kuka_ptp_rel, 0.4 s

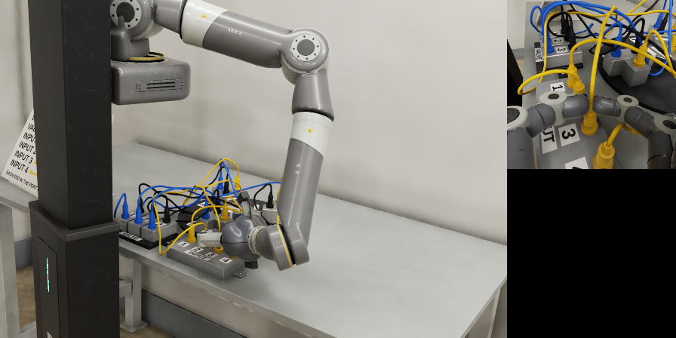R joints 49 95 -30 89 -91 -115 105, 179 -175 73, 8 96 -28, 100 -9 -1, 1, tips 0 -14 156, 30 104 172, 0 10 158, -30 103 173. Torso joints 977. Base. Camera -588 -1224 636, 61 74 -30, 78 -62 6

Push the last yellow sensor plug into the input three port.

PTP_REL {A1 0.56, A2 1.21, A3 0.48, A4 -1.77, A5 0.04, A6 -0.31, A7 1.22}
GRIP(0.0)
SET_index({index_x 0.0, index_y -3.5, index_z 1.9})
SET_ring({ring_x 0.0, ring_y -2.0, ring_z 0.9})
